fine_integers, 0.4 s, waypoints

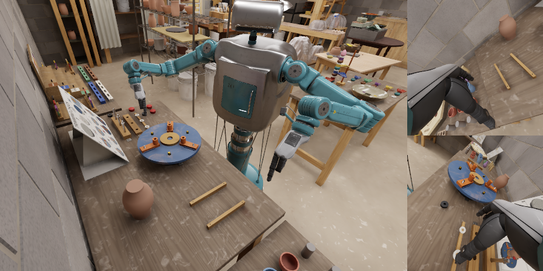R 458 -390 117, -10 -2 -99, 52 85 -7, 72, tips 15 -12 123, 16 105 124, 6 44 74. L 474 387 212, -1 0 -100, -100 -1 1, 72, tips 15 12 123, 16 -106 124, 6 -44 74. Base. Camera 1003 504 706, -61 -51 -61, -66 75 3
45767,-38984,11670,-8355,-29299,727,7160,1524,-1196,12310,1576,10526,12374,612,4402,7419,47380,38746,21163,22272,-22057,-3,7191,1533,1204,12303,1575,-10584,12370,574,-4391,7401,0,0,0

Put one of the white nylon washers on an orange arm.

47457,-36622,11338,-6089,-30741,65,7150,1538,-1210,12315,1570,10531,12371,611,4400,7407,47373,38748,21196,22274,-22060,7,7176,1560,1149,12354,1579,-10500,12400,603,-4383,7452,24,22,1
